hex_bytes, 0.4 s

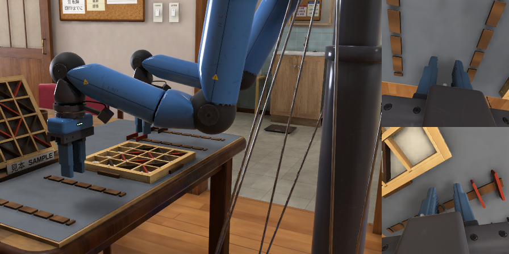R -152 336 1378, 0 100 -1, -68 1 73, 27. L -260 318 920, 0 100 0, 47 0 88, 26. Base. Camera 1120, 0 23 97, 100 -1 0

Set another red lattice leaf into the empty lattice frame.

65EA7F8797FB7F14BCB72800800800800800800B90800800800
